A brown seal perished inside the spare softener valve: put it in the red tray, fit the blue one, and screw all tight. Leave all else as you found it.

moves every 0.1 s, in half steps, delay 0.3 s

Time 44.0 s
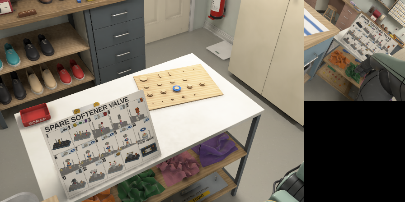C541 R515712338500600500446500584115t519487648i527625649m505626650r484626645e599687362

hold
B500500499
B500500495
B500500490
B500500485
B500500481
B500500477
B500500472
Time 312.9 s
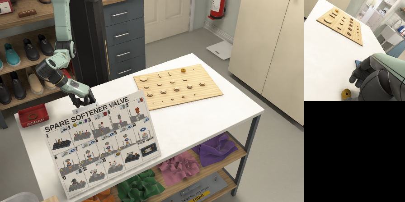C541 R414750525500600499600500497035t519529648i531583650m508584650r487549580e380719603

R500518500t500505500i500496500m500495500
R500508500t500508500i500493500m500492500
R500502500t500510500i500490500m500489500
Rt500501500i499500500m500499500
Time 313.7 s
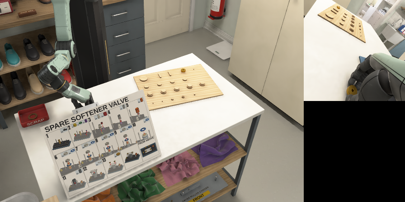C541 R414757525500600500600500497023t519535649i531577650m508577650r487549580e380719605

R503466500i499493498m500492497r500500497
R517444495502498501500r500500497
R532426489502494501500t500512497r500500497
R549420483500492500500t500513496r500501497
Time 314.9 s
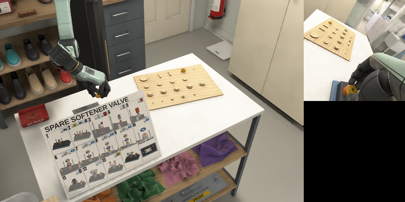C541 R437723515499600500600501508019t520538648i530576649m508576649r487550568e391706584

R425498430498492499500
R413500443498492499500
R415498453497494500500
R435500466497496500500
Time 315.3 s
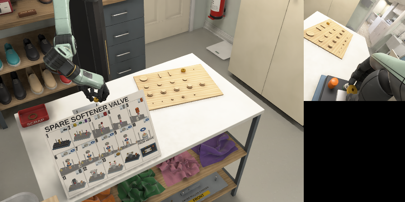C541 R435717499500600501599500515019t520538648i530576649m508576649r487551567e393692569

R458500476499496502500
R479500488499498502500
hold
hold
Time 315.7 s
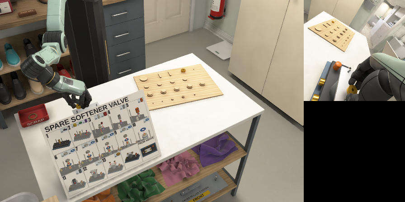C541 R418717489500600501598499520019t520538648i530576649m508576649r487551567e385684561

hold
hold
R498510499
R498522499
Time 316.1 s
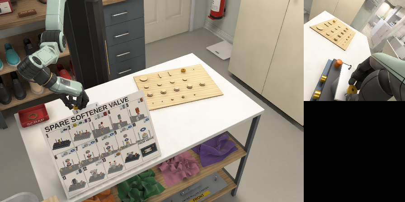C541 R417717488500600500598500520019t520538648i530576649m508576649r487551567e383682560

R498526499
R499522502
R499514502
hold
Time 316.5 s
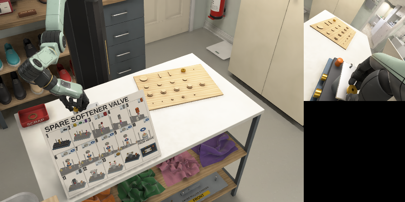C541 R416721488500600500598500520019t520538648i530576649m508576649r487551567e383682560

hold
R500500500500528500500t500515495i499493498m499492497
R500500500500558500500t501516495
R499500502500568500500
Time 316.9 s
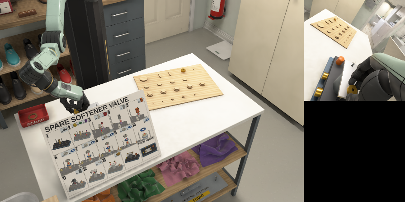C541 R416723488500600500598500520019t520538648i530576649m508576649r487551567e383683561

R499500502500574500500
R500502500500580500500
R502502501497582500500
R502500501497580500500
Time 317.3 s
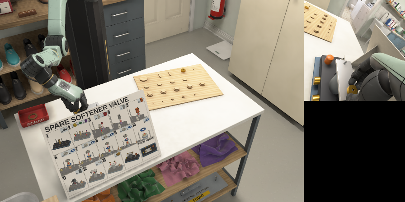C541 R416723488500600501598500478019t519538648i530576649m508576649r487551567e382693569

R502500501500580500500
R502502501502580501500
R502500501499580502500
R502500501499580502500
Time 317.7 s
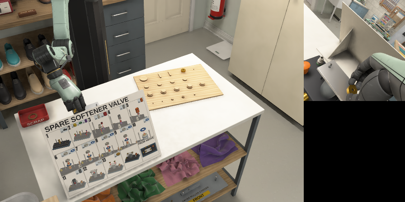C541 R416723489501600500566500425019t519538648i530576649m508576649r487551567e384706582

R500502500500580503500
R501502498500580503500
R501500498500580503500
R501500498502582501500
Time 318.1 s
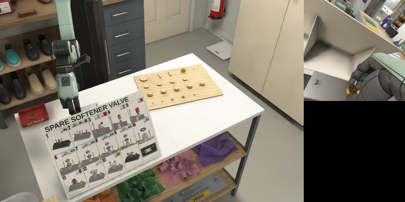C541 R417723489501600500510500400019t519538648i530576649m508576649r487551567e391711590

R501502498502584501500
R501502498500582503500
R501500498502582501500
R501500498502564501500t500507498i500497499m500496499
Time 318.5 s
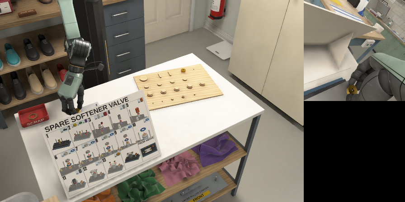C541 R417723489501600500449500414019t520538648i530576649m508575649r487551567e400708588

R500500500502532501500t500499500i499500500m500499500
R500500500502488501500i500501500m500501500
R500502500500446500500i500501500
R499502502501424498500t501500500i500501500m500501500
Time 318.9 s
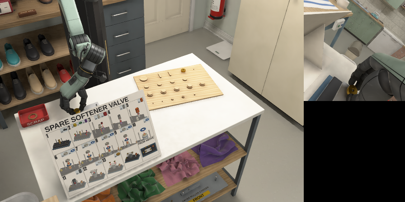C541 R417723489500600500412500452019t519537648i531576649m508576650r487551567e408699580

R497502500501418498500t500499500i500502500m500502500
R497502500500416500500t500496500i500505500m500505500
R497502500498418499500t499496500i500504500
R498500499500420497500t499496500i500502500r500499501
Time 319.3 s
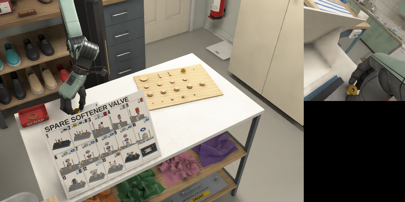C541 R417723489500600501439500421023t520535648i530578649m508577650r487551567e404704585

R499500502500420497500r500498506
R499500502500420497500i500500501r500497508
R498500499501420498500t500499500m501501500r500498509
R498498499501420498500i500501500r500499506
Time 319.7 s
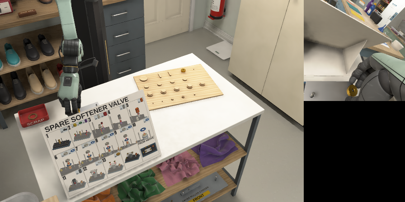C541 R417723489499600500498500400031t519531648i530582649m508582650r487551568e395710590

R498500499500422497500r500500504
R498500499500422497500
R498498499501420498500
R498498499501418498500r500500501
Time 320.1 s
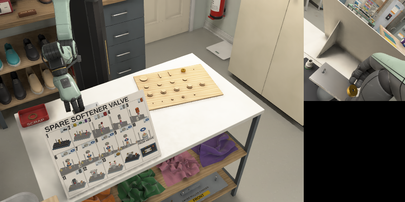C541 R417723489499600500556501417033t519530648i530582650m508583650r487548578e388709586

R498500499502420497500t500502500i500498500m500498500
R498498499502428497500t500506500i500495500m500494500
R500496500501442498500t500509500i500492500m500491500
R500498500500466500500t501500500i500499500m499500500
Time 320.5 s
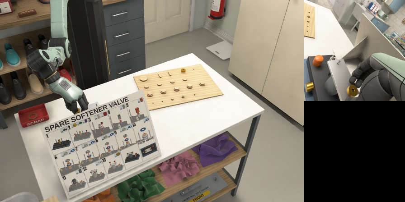C541 R417724488499600499593501464033t519530648i530582650m509583650r487548579e383701576

R500498500500498500500t501505499i500498500m499498499r500500499
R499500502501538498500t501511497i499496499m499496498r500500496
R499500502501566498500t501518495i499492498m500491497
R500500503500578500500r500500496
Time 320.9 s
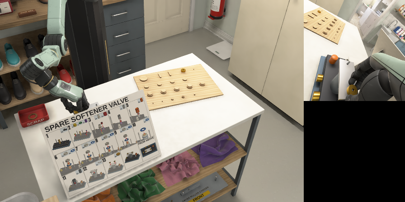C541 R417723488500600500600500499024t520534649i530578650m508578650r487548580e382690566

R503500502500582500500t503515496i499491498r500500497
R503500502500584500500m500493498r500500497
R502500501499584502500r500500497
R502500501499582502500r500501497
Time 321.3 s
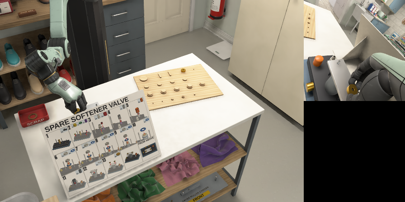C541 R416723488500600500587500451019t518538648i531577650m508575649r487548575e382700575

R503500500500580500500
R503500500500582500500i499492497r500501497
R503500500500582503500
R503500500500580503500
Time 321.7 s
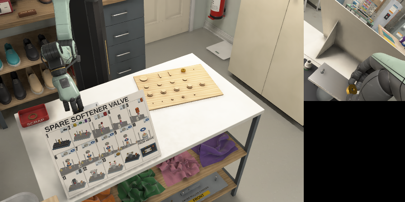C541 R416723489501600500541500409019t519538648i531576650m508575649r487549571e387709586

R503500500499582502500m500495498r500501498
R503500500499582502500
R504500498500582503500
R502500497500582503500t504516495r500501499
